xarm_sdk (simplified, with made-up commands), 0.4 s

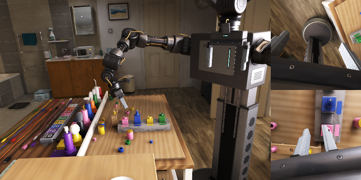R 532 -299 150, -36 11 -93, 31 95 0, 27. L 380 220 432, 0 0 -100, 23 -97 0, 110. Base. Camera 1038 647 580, -50 -81 -30, -84 54 -5
right.set_servo_cartesian([532.1, -298.6, 149.8, -179.9, -22.1, 162.2])
right.set_gripper_position(206)
left.set_servo_cartesian([379.8, 220.0, 432.3, -179.9, -0.1, 13.5])
left.set_gripper_position(850)
base.move(0.0, 0.0, 0.0)

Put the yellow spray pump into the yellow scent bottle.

right.set_servo_cartesian([560.9, -336.2, 145.1, -180.1, -5.3, 170.3])
left.set_servo_cartesian([379.9, 220.2, 432.5, -179.9, -0.2, 13.5])
base.move(0.1, 0.0, 0.0)
